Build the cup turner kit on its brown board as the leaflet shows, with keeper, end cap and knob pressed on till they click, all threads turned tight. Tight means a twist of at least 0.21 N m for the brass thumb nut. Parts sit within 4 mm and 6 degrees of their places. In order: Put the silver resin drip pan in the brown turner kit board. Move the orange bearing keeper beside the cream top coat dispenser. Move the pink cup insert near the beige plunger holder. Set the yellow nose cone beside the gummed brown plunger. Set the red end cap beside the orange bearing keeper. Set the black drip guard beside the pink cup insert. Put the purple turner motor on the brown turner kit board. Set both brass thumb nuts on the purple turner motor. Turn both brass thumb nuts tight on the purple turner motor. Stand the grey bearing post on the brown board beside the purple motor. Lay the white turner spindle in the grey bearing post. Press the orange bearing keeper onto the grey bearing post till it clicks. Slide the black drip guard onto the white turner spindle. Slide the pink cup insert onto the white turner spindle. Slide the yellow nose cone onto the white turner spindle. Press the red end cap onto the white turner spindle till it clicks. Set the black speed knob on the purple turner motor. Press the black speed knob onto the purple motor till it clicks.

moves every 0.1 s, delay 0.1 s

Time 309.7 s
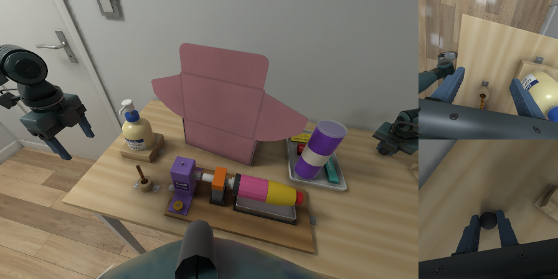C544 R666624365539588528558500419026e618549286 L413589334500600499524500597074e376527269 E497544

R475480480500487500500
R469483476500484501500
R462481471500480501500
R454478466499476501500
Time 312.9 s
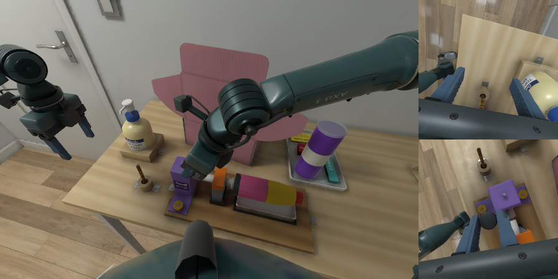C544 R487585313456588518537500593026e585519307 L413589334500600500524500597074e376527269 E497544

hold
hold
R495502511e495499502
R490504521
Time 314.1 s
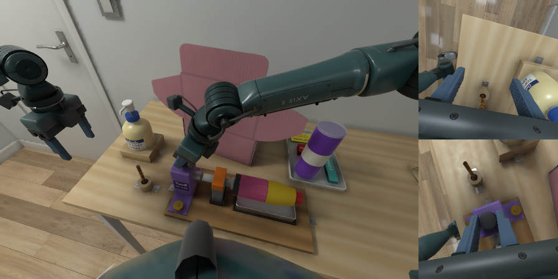C544 R481592325455588518536500593026e579524311 L413589334500600500524500597074e376527269 E497544

hold
R500502499
hold
hold
R501502499499500499510
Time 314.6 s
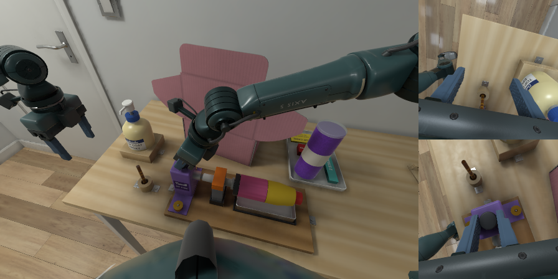C544 R481593325455587518536499593026e578525311 L413589334500600500524500597074e376527269 E497544

hold
hold
hold
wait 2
R500495500
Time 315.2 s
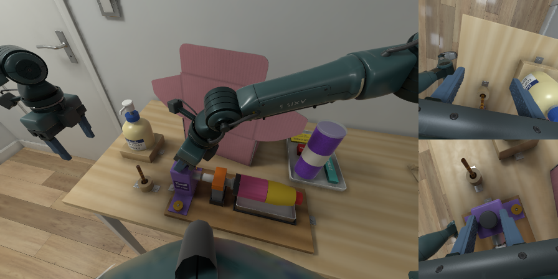C544 R481594325456588517536500593036e578525311 L413589334500600500524500597074e376527269 E497544

R500489500
R500488500
R500490501
R500495501498500494500
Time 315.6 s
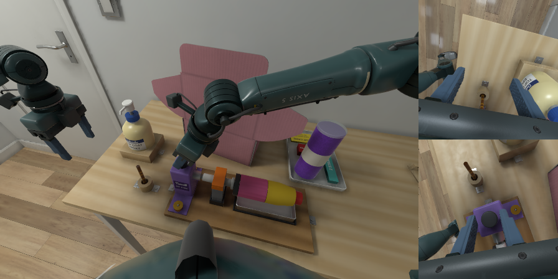C544 R481589325456588517536500593036e579523311 L413589334500600500524500597074e376527269 E497544

R501498501495500488471e479488502
R500500499494500484500
R501500500493500482500
R501499500493500481500
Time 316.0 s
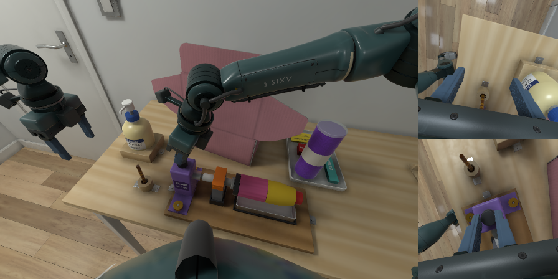C544 R482589325473596511536500593018e571519311 L413589334500600500524500597074e376527269 E497544

R501499499493500482500
R501499499494500486500
R501500500496500490500
R501502500498500494500
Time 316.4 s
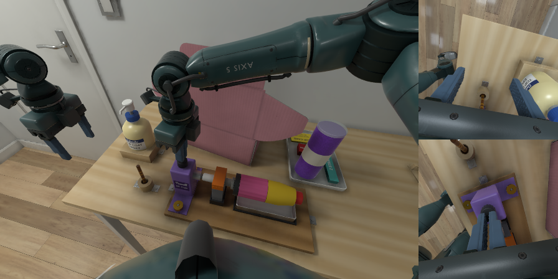C544 R482588325496600501536500593005e558517312 L413589334500600500524500597074e376527269 E497544

R500505500
R500508500
R500508500
R500505500
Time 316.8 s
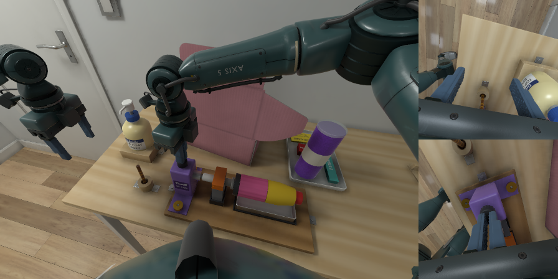C544 R482591325500600500536500593005e555518312 L413589334500600500524500597074e376527269 E497544

hold
hold
R500508500
R500513500
R500517500
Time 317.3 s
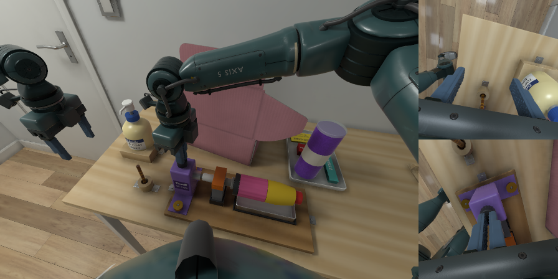C544 R482591325499600501536500593005e554519313 L413589334500600500524500597074e376527270 E497544

R500521500
R500521499
hold
hold
R500509500
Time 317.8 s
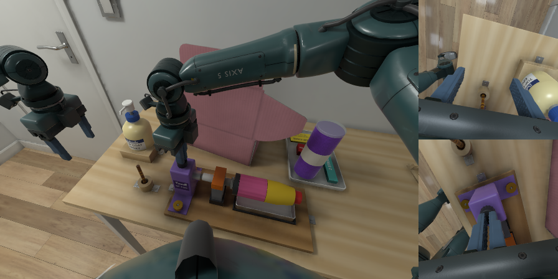C544 R482591325499600501537499593005e554519313 L413589334500600500524500597074e376527270 E497544

R500495499499500500540
R500477494500500500540
R501460489500500500540
R501456483500500500540
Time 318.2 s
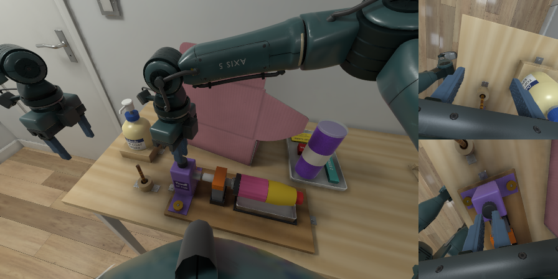C544 R482584323500600500536500593018e555517312 L413589334500600499524500597074e376527269 E497544

R501461481500500500540
R500470483500500500538e503480492
R501479488e502485493
R500489494
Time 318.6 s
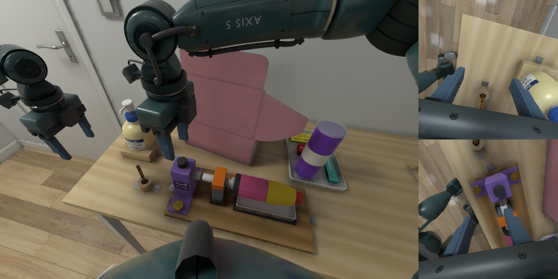C544 R483570316500600501536499593054e557508309 L413589334500600500524500597074e376527269 E497544

hold
hold
hold
hold
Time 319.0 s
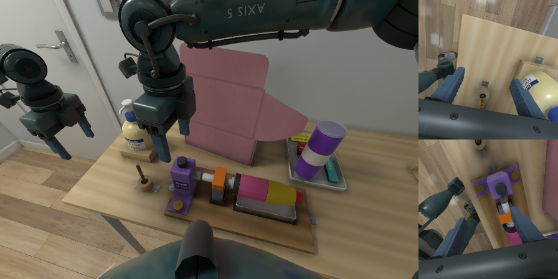C544 R483568315500600500536500593070e558505307 L413588334500600500524500597074e376527269 E497544

hold
hold
hold
hold
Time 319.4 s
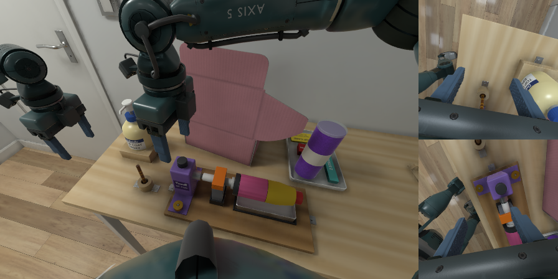C544 R483568315500600500536500593070e558505307 L413588334500600500524500597074e376527269 E497544

hold
hold
hold
hold
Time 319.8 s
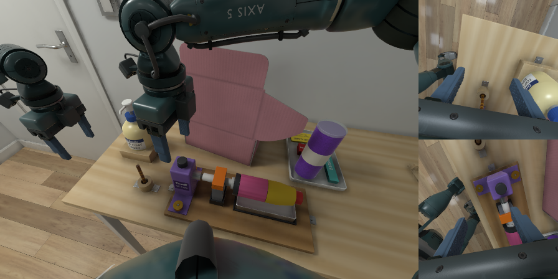C544 R483568315500600500536500593070e558505307 L413588334500600500524500597074e376527269 E497544

done
